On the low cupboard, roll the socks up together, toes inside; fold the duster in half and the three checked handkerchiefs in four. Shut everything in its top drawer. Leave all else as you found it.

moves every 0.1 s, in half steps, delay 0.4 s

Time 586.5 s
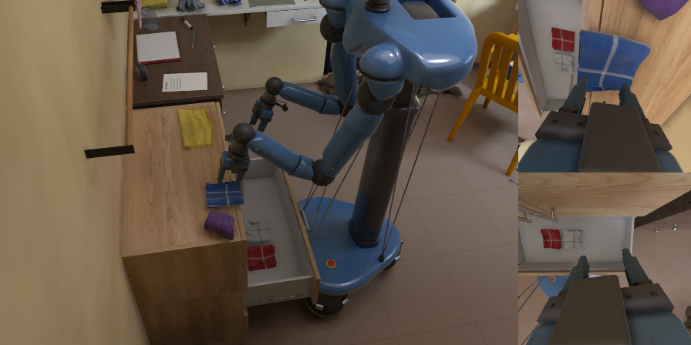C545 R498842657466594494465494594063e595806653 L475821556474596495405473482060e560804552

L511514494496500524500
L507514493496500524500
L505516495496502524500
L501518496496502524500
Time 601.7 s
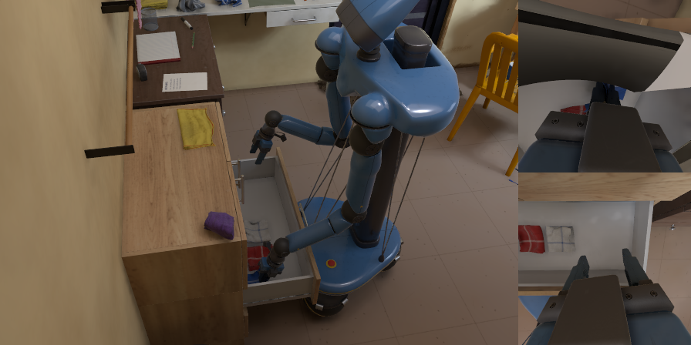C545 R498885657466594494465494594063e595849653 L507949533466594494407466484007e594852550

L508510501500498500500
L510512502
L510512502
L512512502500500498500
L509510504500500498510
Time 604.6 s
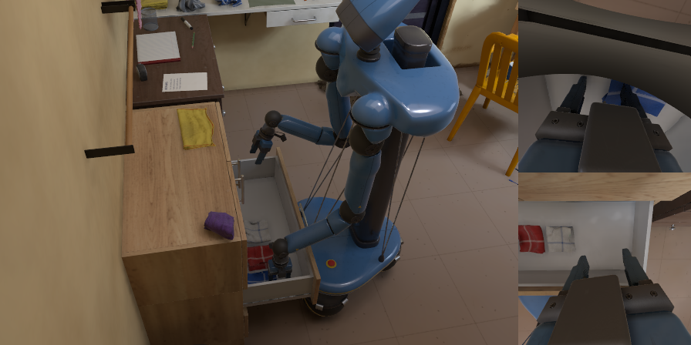C545 R498885657466594494465494594063e595849653 L525953537499600499402499482064e592852550

L496454499499500508500
hold
hold
hold
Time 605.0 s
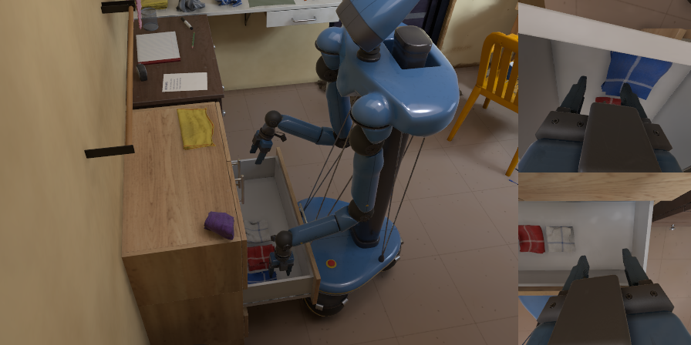C545 R498885657466594494465494594063e595849653 L525939537493600498402493482064e601851552

hold
hold
L498468500500510502530
L496436499497520504500
L496426499497524504500
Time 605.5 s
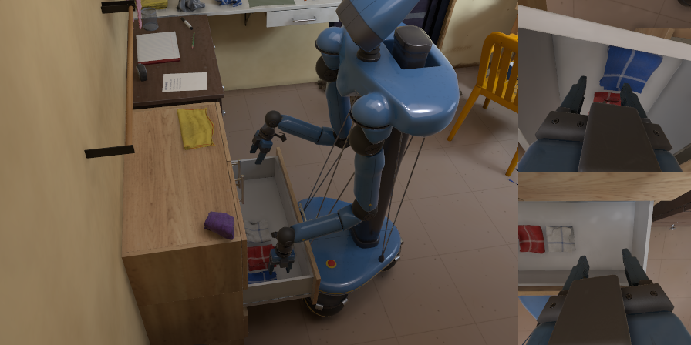C545 R498885657466594494465494594063e595849653 L525936537491600498402491482064e604851552

L496432499497526504500
L496438499495528503500
L496442499495528503500
L497446495493530505500
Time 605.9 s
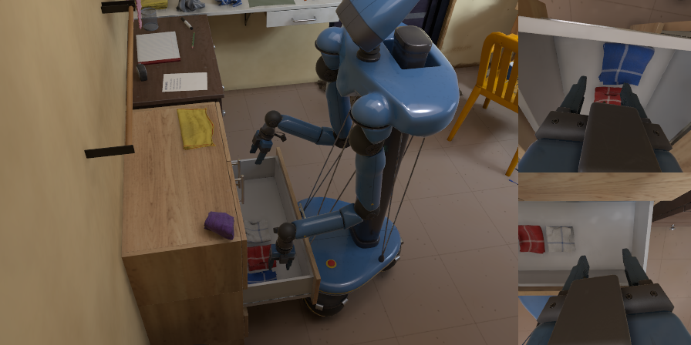C545 R498885657466594494465494594063e595849653 L524927536489599498401489492071e606850553

L497450493491534504500
L498454491491534504500
L498456487493534505500
L496458487493534507500
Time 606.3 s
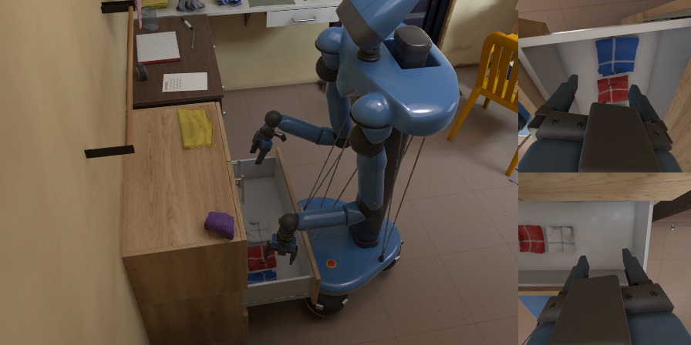C545 R498885657466594494465494594063e595849653 L523915536486599497402486510094e610850554

L498460487491534506500
L498462487491534504500
L496464487491534504500
L496464487491534504500
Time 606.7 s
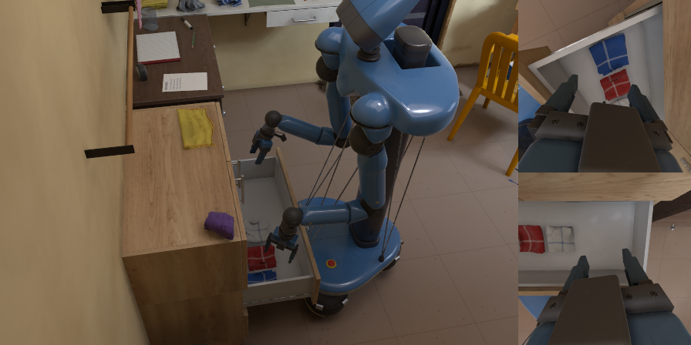C545 R498885657466594494465494594063e595849653 L523904534481598496408484536094e612849555

L498466487489534504500
L498468487489534504500
L496468487489534504500
L496468487489534504500
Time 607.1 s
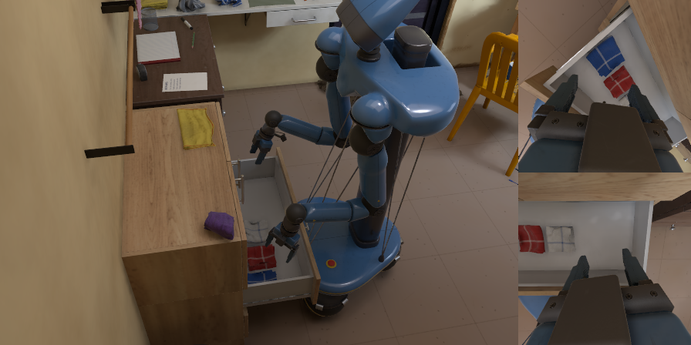C545 R498885657466594494465494594063e595849653 L522894531475597495424484563094e613849556

L496472487487532504500
L496474487487532504500
L496476487489530502500
L498484491494520501500
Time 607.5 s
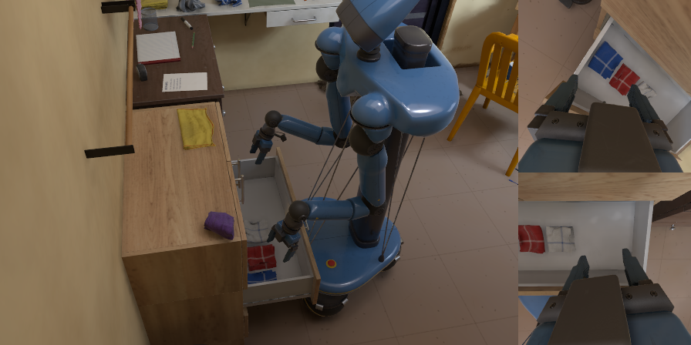C545 R498885657466594494465494594063e595849653 L522888529471595494441487580094e613849557

hold
hold
hold
R500496500 L500498500
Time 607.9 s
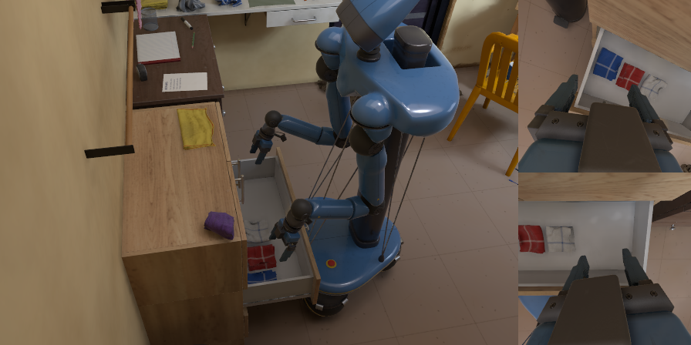C545 R498885657466594494465494594063e595849653 L521882526467594494465494593094e611849558

R500488500e502488500 L500488500e502488500
R500476500e502474500 L500476500e502474500
R500466500e502464500 L500466500e502464500
R500458500e500460500 L500456500e500460500
R500448500e498458500 L500446500e498458500
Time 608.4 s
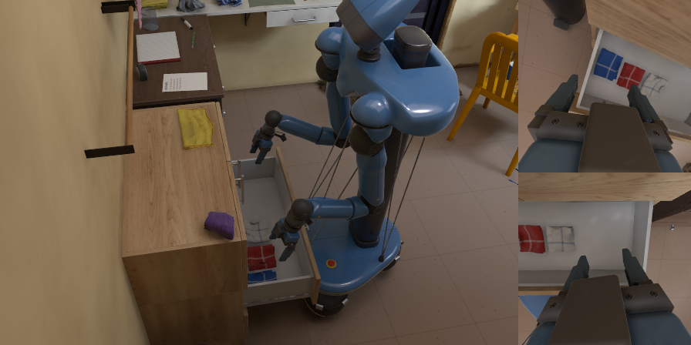C545 R498884657466594494465494594063e595849653 L521881525467594494466494594094e611849558

R500448500e500458500 L500450500e498458500
R500452500e500458500 L500454500e500458500
R500456500e500458500 L500458500e502458500
R500458500e502458500 L500458500e502458500
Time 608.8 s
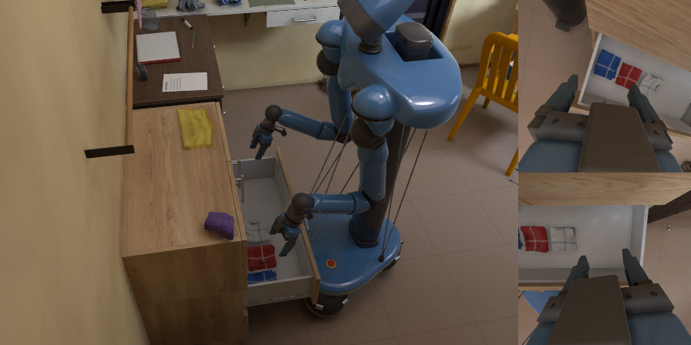C545 R498877657466594494465494594063e595841653 L521874525467594494466494594094e611842558

R500460500e502458500 L500458500e502458500
R500460500e502458500 L500458500e502458500
R500460500e502458500 L500460500e502458500
R500458500e502458500 L500458500e502458500
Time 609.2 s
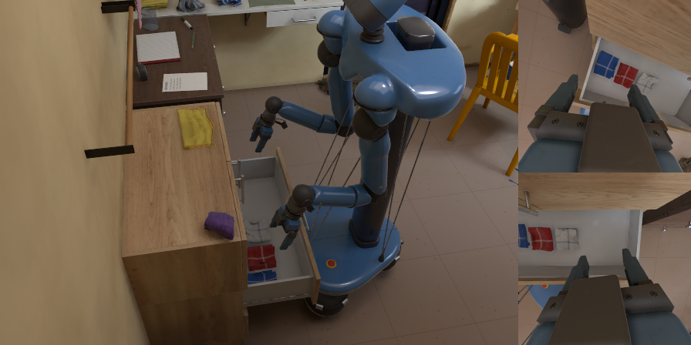C545 R498866657466594494465494594063e595832653 L521863525467594494466494594094e611832558

R500456500e502458500 L500458500e502458500
R500458500e502458500 L500458500e502458500
R500458500e502458500 L500458500e502458500
R500460500e502458500 L500458500e502458500
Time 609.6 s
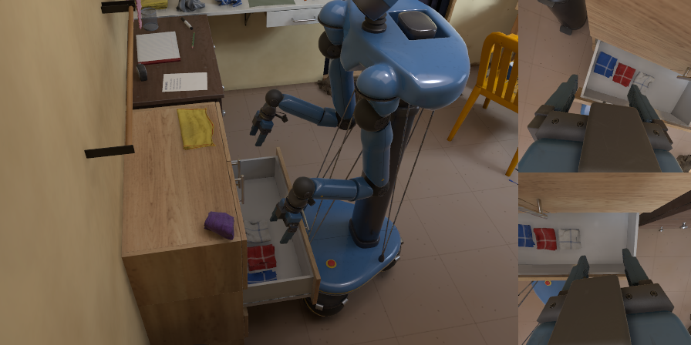C545 R498856657466594494465494594063e595823653 L521852525467594494466494594094e611823558

R500464500e502458500 L500466500e504458501
R500476500e504464501 L500476500e506462503
R500488500 L502488500
hold
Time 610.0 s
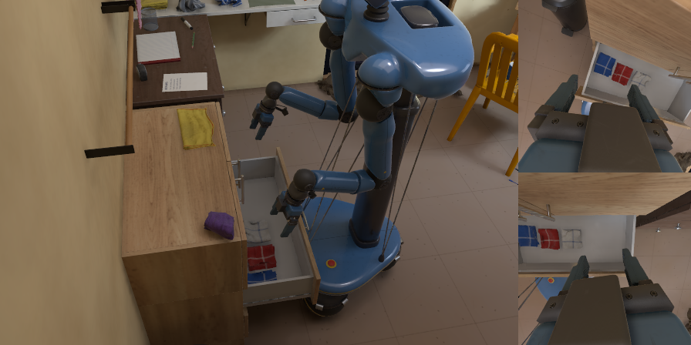C545 R498848657466594494465494594063e595813653 L521844525467594494466494594094e611814558

hold
hold
hold
L487464496498506502500
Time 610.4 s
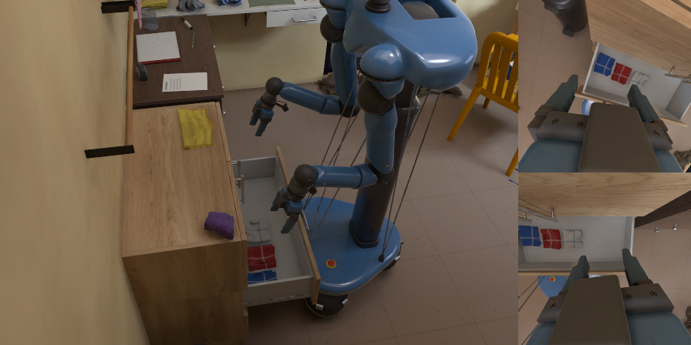C545 R498843657466594494465494594063e595806653 L521839526467594494466494594094e611806558

L474432489493514505500
L466428486491516504500
L462434485491516504500
L456442486491516506500
L450452485491516506500
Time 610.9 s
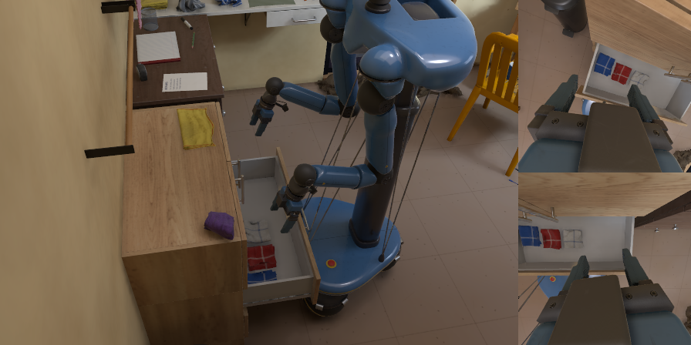C545 R498842657466594494465494594063e595806653 L521838525467594494466494594094e609807557

L446462484491514502500
L440470483494512499500
L428476481495512495500
L420478481495514493500
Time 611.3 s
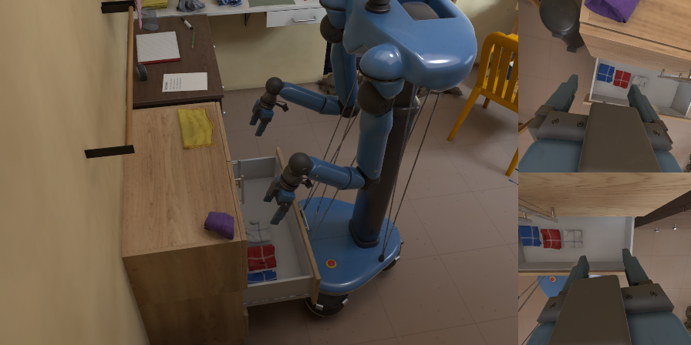C545 R498842657466594494465494594063e595806653 L513822522462592492478499598094e597809552

L418482481495514493500
L420486481495512493500
L430490485495510493500
L441496487498510491500
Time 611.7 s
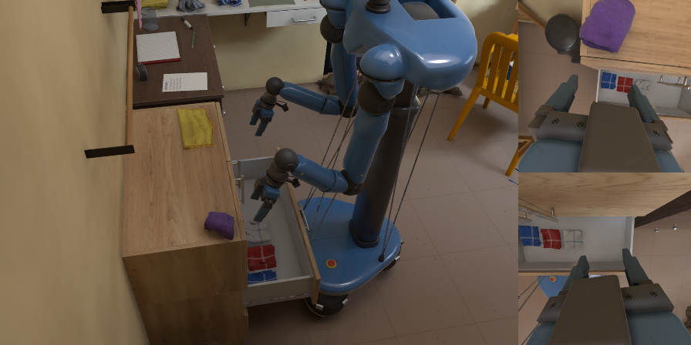C545 R498842657466594494465494594063e595806653 L500815519460591491489505599094e580809546

L449504489500508488500
L455510492501506484500
L463518493501506482500
L469520494503506482500
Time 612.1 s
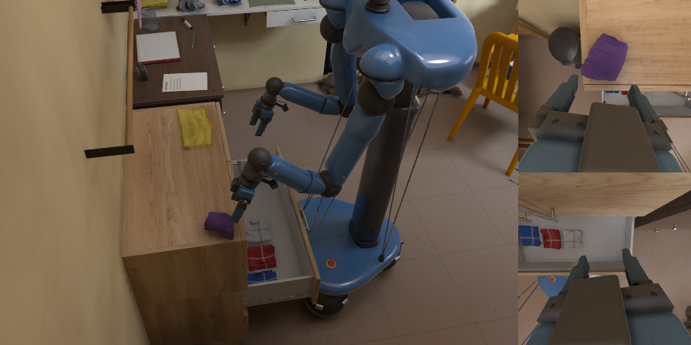C545 R498842657466594494465494594063e595806653 L480811514465593491500509600094e561804540

L482512497502504490500
hold
hold
hold
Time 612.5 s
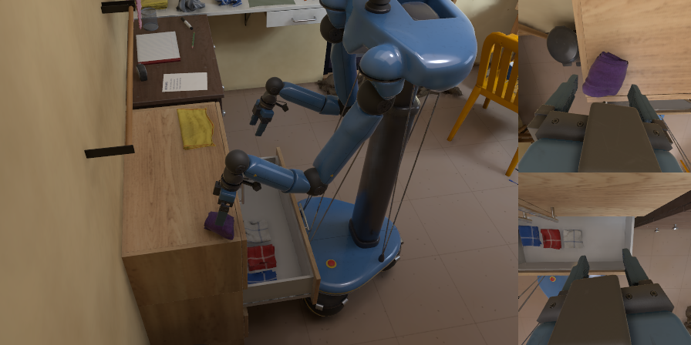C545 R498842657466594494465494594063e595806653 L470814512477597494507508599094e549798536

L495516505501504492500
L490530508503508486500
L493532507503510486500
L495528503504508487500
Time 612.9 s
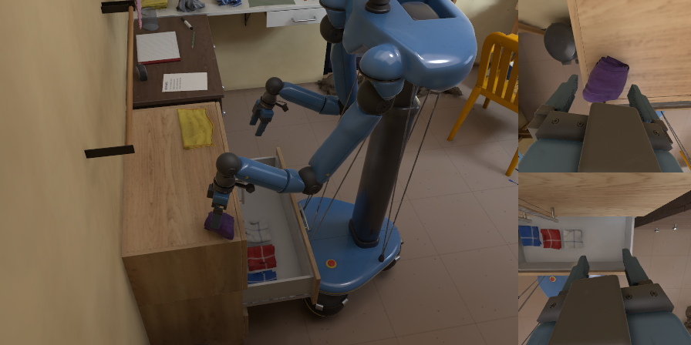C545 R498842657466594494465494594063e595806653 L468815512481598495509507599094e546796536

L500524502504504491500
L500520500501502494500
L500520500501500494500
L500516500501500494500
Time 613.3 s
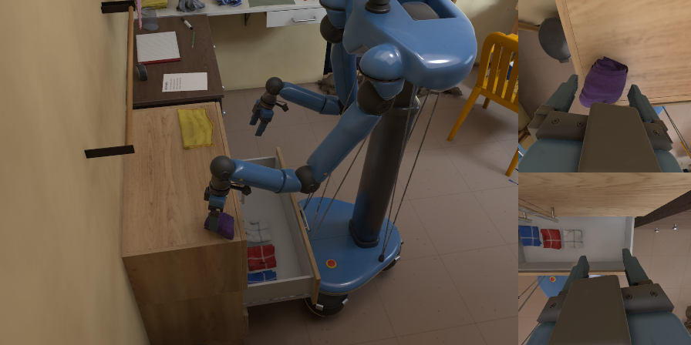C545 R498842657466594494465494594063e595806653 L466821513489599497514505599094e543795535

L500510500
hold
hold
hold
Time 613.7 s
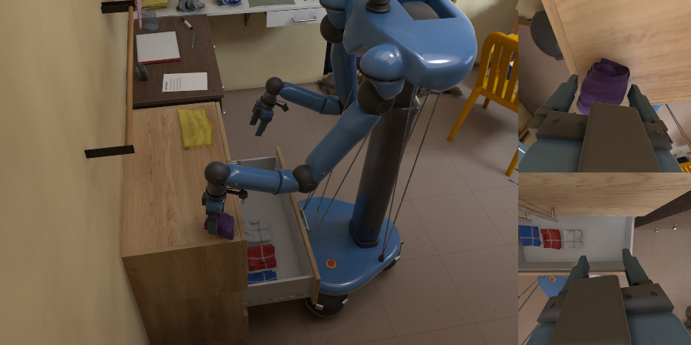C545 R498842657466594494465494594063e595806653 L466826513495600499517501599094e541793535

L502506500500500498500
L502512500
L500516500500500498500
L500516500501500496500
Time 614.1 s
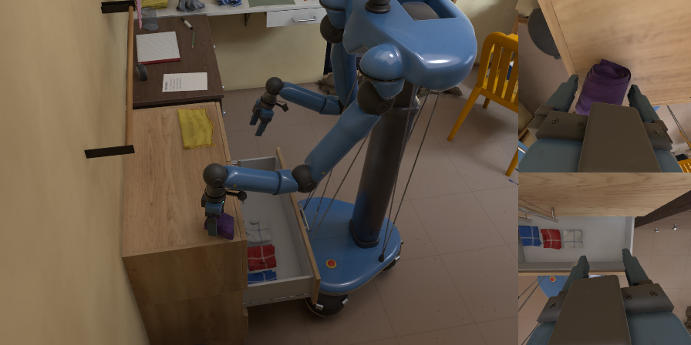C545 R498842657466594494465494594063e595806653 L466827513497600499517501599094e541793535

L500514500
L500512500500500498500
L502508500
hold
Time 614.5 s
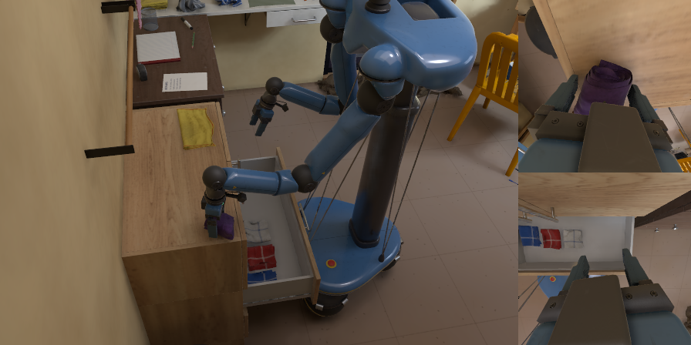C545 R498842657466594494465494594063e595806653 L466830513498600500517500599094e541793535

L500500500500500500497
hold
hold
hold
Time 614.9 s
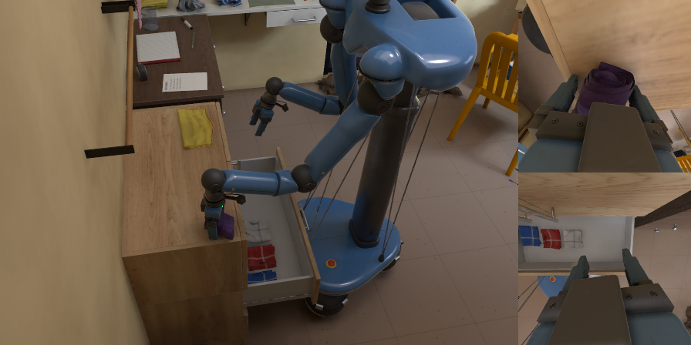C545 R498842657466594494465494594063e595806653 L466832513500600500517500599094e541793535

L500500500500500500497
hold
L500498500500500500497
hold
L500500500500500500497
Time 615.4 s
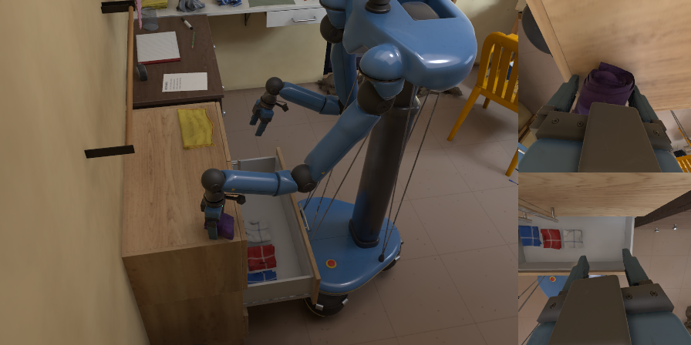C545 R498842657466594494465494594063e595806653 L466832513500600500517500599091e541793535

hold
L502500500500500500497
hold
L500498500500500500497
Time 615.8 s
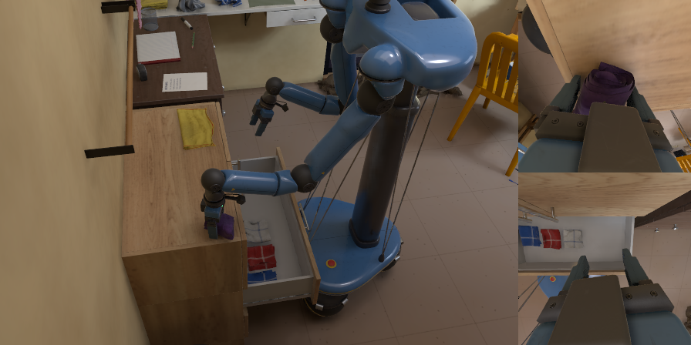C545 R498842657466594494465494594063e595806653 L466832513500600500517500599085e541793535

hold
L500500500500500500497
hold
hold
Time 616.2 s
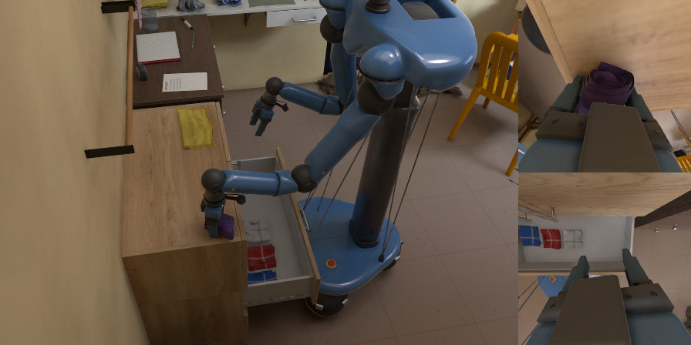C545 R498842657466594494465494594063e595806653 L466832513500600500517500599079e541793535

hold
L500500500500500500497
hold
L500498500500500500497
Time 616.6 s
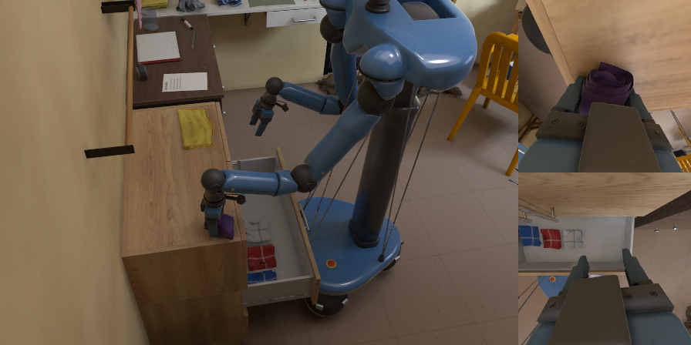C545 R498842657466594494465494594063e595806653 L466832513500600500517500599073e541793535

hold
L500500500500500500497
hold
hold
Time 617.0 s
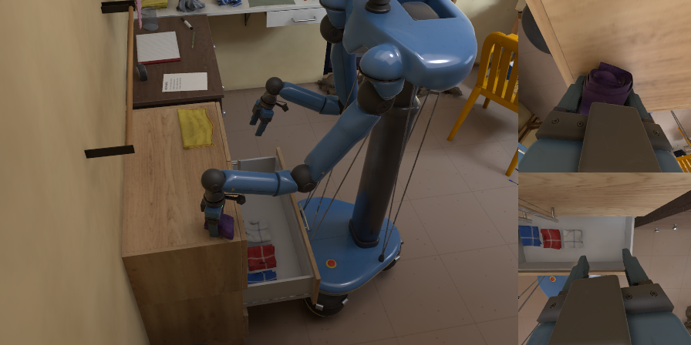C545 R498842657466594494465494594063e595806653 L466832513500600500517500599070e541793535

hold
L500498500500500500497
hold
L500500500500500500497
hold
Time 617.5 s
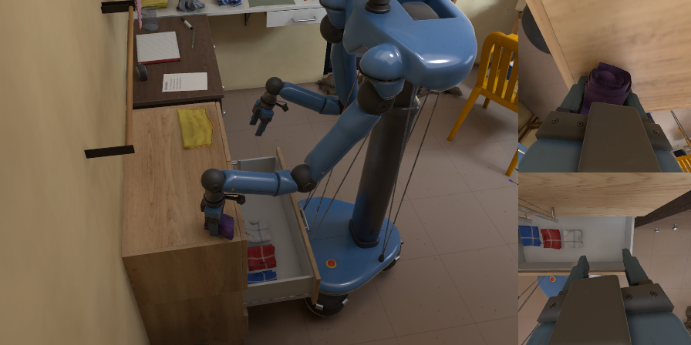C545 R498842657466594494465494594063e595806653 L466832513500600500517500599064e541793535

L502500500500500500497
hold
hold
L500500500500500500497
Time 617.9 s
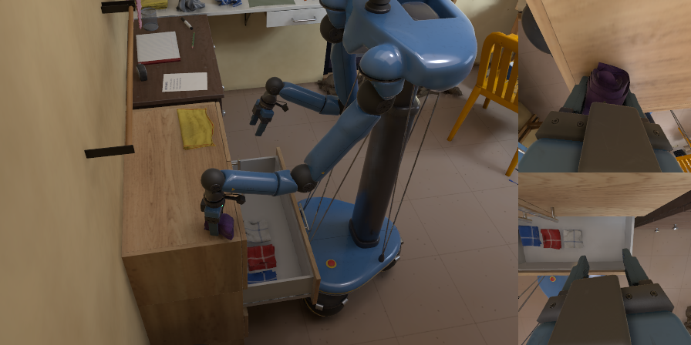C545 R498842657466594494465494594063e595806653 L466832513500600500517500599059e541793535

hold
L500500500500500500497
hold
hold
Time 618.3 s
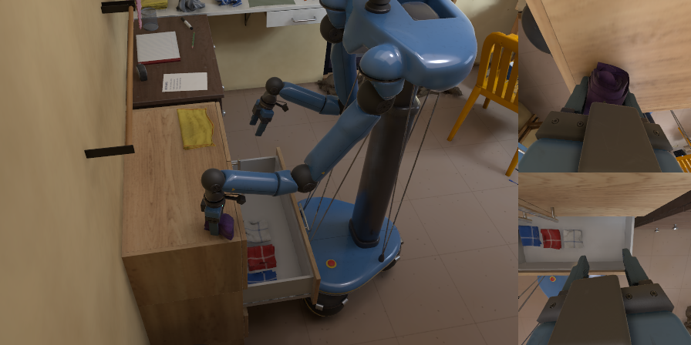C545 R498842657466594494465494594063e595806653 L466832513500600500517500599056e541793535

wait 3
L500498500
L500490500500500502500
L500482500
L500480500500500502500
L500478500499500504500
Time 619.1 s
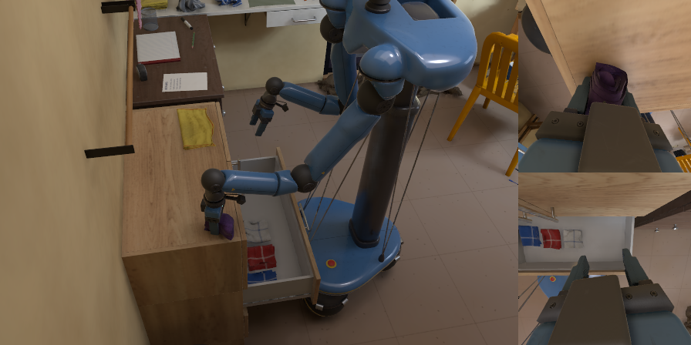C545 R498842657466594494465494594063e595806653 L466832513500600500517500599050e541793535

L500478500499500504500
L500480500
L500488500500500502500
hold
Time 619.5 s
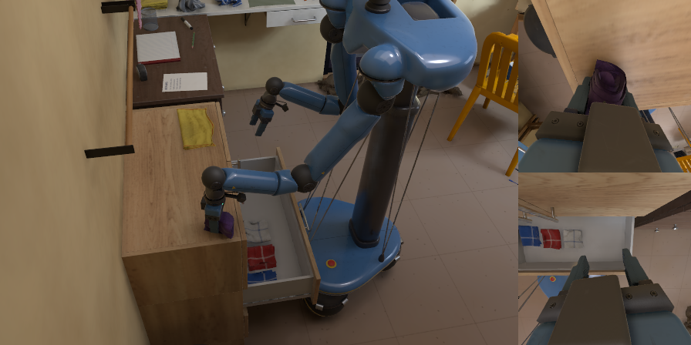C545 R498842657466594494465494594063e595806653 L466829513499600500517500599050e541793535

hold
hold
L500498500500500500497
hold
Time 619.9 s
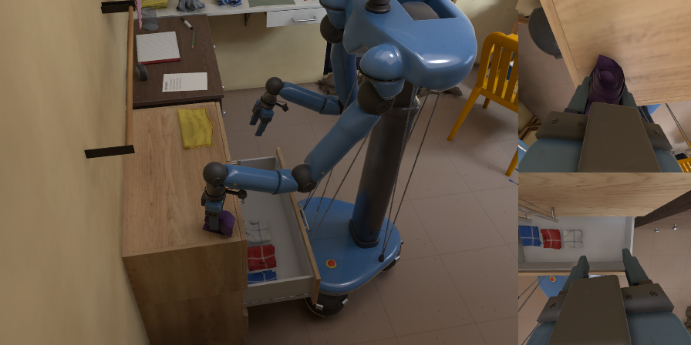C545 R498842657466594494465494594063e595806653 L466825513496600499517501599050e541793535

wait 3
L500500500500500500497
hold
L500500500500500500497
hold
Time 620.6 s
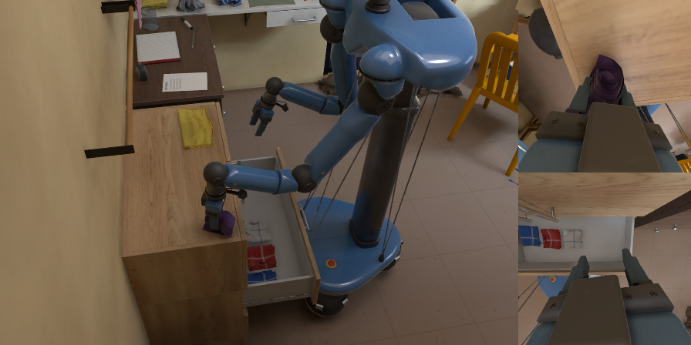C545 R498842657466594494465494594063e595806653 L466825513496600499517501599047e541793535

L500498500500500500497
hold
hold
hold
